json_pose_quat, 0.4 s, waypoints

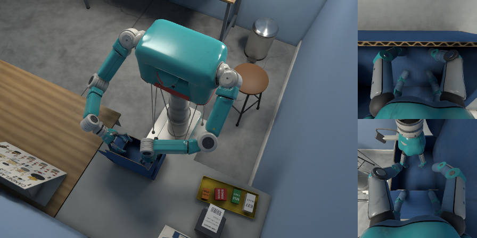R 492 -82 130, -4 76 -65, 73 -42 -54, 80, tips 0 -47 123, 47 0 123, 0 47 124, -47 0 123. L 469 51 15, 0 -1 -100, -75 66 0, 60, tips 0 37 123, 37 0 123, 0 -36 123, -36 0 123. Base. Camera 806 362 1435, -40 -18 -90, -45 89 2
{"right": {"position": [0.492, -0.082, 0.130], "rotation": [0.393, -0.829, -0.369, -0.149], "gripper": 0.080, "thumb": [0.000, -0.047, 0.123], "index": [0.047, 0.000, 0.123], "middle": [0.000, 0.047, 0.124], "ring": [-0.047, 0.000, 0.123]}, "left": {"position": [0.469, 0.051, 0.015], "rotation": [0.002, 0.412, -0.911, 0.004], "gripper": 0.060, "thumb": [0.000, 0.037, 0.123], "index": [0.037, 0.000, 0.123], "middle": [0.000, -0.036, 0.123], "ring": [-0.036, 0.000, 0.123]}, "base": [0.000, 0.000, 0.000]}

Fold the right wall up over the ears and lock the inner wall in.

{"right": {"position": [0.505, -0.178, 0.150], "rotation": [0.394, -0.829, -0.368, -0.148], "gripper": 0.081, "thumb": [0.000, -0.046, 0.123], "middle": [0.000, 0.047, 0.123], "ring": [-0.046, 0.000, 0.123]}, "left": {"position": [0.467, 0.051, -0.002], "rotation": [0.006, 0.411, -0.911, 0.005], "gripper": 0.059, "thumb": [0.000, 0.035, 0.124], "index": [0.036, 0.000, 0.124], "middle": [0.000, -0.037, 0.124], "ring": [-0.039, 0.000, 0.125]}}
